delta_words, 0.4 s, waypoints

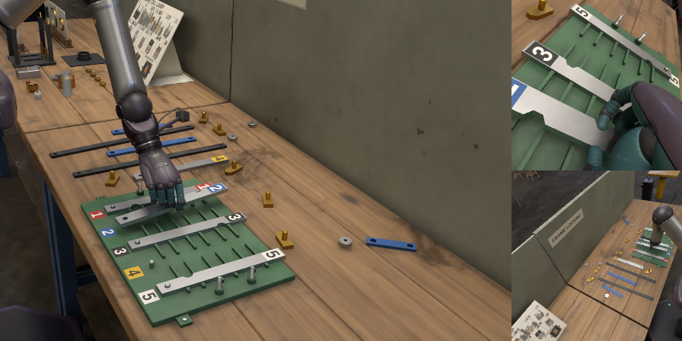R -155 666 1121, 11 99 7, 51 0 -86, 9, tips 16 30 107, 19 62 108, 6 45 63, -11 43 56, -22 42 51. Base. Camera 702, 2 45 89, 100 -5 0

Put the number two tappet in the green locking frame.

R left 4 down 4 away 7 tipaway 1 tipright 2 close 9t501515491i503482487r500500500l500500500 B500500500
